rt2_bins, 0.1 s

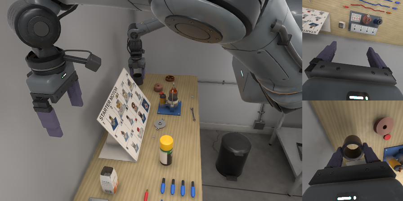R 552 -477 110, 0 0 -100, -100 3 0, 62. L 518 322 479, 0 0 -100, 0 100 0, 94. Base. Camera 255 654 797, 15 -78 -60, -99 -17 -3

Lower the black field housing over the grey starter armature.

0 114 137 136 127 128 119 115 128 128 128 128 128 128 0 128 128 128
